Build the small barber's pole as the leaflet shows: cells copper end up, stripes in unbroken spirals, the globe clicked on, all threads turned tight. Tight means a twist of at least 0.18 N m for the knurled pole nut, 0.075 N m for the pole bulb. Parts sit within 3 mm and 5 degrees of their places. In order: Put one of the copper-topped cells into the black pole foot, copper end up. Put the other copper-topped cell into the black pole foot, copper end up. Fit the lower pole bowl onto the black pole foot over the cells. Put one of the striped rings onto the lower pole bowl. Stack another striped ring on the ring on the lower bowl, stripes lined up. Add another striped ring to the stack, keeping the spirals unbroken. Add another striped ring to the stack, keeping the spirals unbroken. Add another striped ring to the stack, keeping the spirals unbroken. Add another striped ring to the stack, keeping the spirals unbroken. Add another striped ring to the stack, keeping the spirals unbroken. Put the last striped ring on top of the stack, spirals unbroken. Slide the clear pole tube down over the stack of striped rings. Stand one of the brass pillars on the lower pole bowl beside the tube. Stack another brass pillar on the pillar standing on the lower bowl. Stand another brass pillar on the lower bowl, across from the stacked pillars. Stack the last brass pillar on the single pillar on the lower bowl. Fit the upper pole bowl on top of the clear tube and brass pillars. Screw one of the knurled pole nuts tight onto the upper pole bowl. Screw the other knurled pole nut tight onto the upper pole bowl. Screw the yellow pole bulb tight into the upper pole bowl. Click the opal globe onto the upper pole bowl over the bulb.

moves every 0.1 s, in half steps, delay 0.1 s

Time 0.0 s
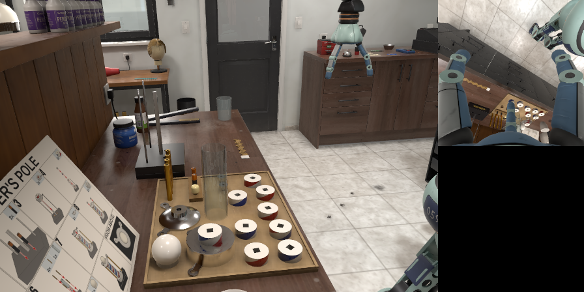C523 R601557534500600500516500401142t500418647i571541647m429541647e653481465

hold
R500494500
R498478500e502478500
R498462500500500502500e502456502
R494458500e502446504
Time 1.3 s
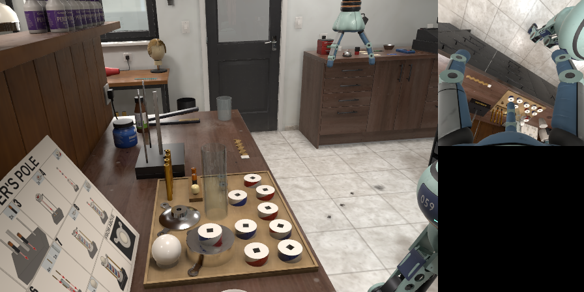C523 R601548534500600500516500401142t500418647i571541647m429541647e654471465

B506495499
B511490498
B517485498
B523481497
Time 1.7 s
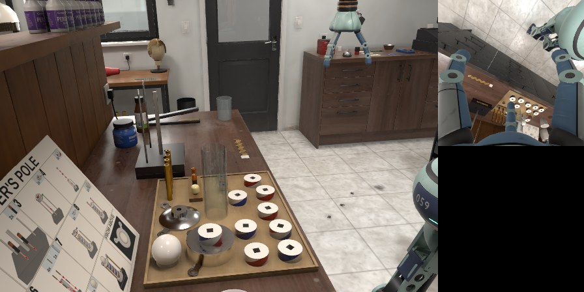C523 R598548536500600500515500401142t500418647i571541647m429541647e651471467

B528477497
B532473496
B535470495
B538468495
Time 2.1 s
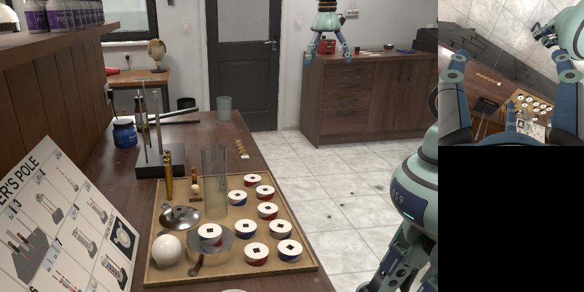C523 R584549546500600500514500401142t500418647i571541647m429541647e638471475

B541465495
B542464495
B544463494
B543463494
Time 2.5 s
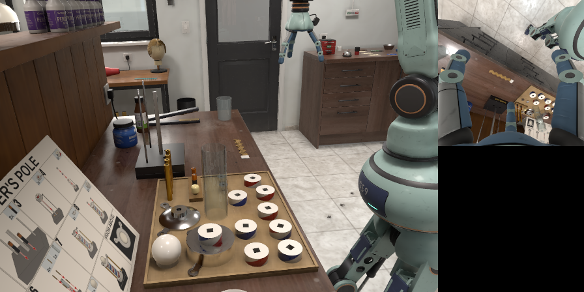C523 R566549560500600500513500401142t500418647i571541647m429541647e618471488

B542464494
B541466495
B540467495
B537469495
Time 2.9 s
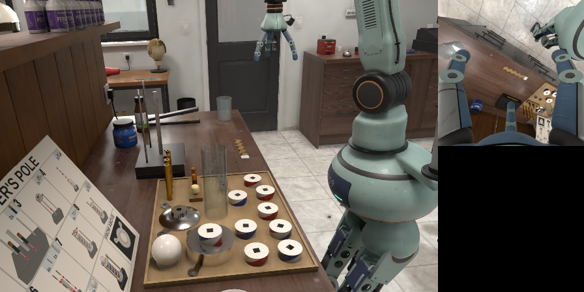C523 R547549574500600500511500401142t500418647i571541647m429541647e598471502

B533472496
B529475497
B524480497
B519484497
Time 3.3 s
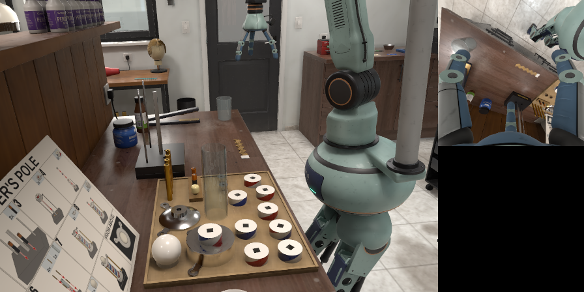C523 R532549586501600499510499400142t500418647i571541647m429541647e582471513

B514488498
B508493499
hold
hold
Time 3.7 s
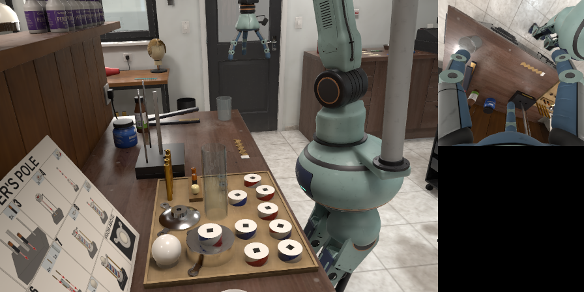C523 R527549590501600499509499400142t500418647i571541647m429541647e575471518

hold
hold
hold
R489510477498502500500t500508500i493496500m507496500
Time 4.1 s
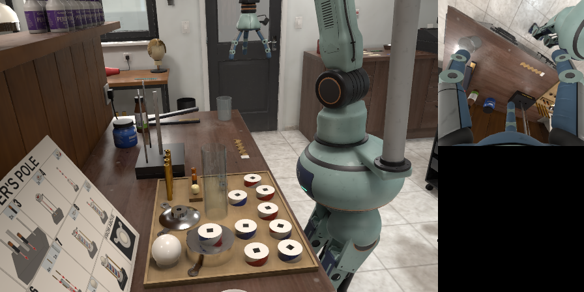C523 R527549589500600500509500400142t500418647i571541647m429541647e575471518

R479520449496504502500t500512500i490494500m510494500
R470530425496506502500t500511500i490495500m510495500
R465536412494508502500t500508499i491495499m509495499
R463536408492510502500t500506500i491495500m509495500
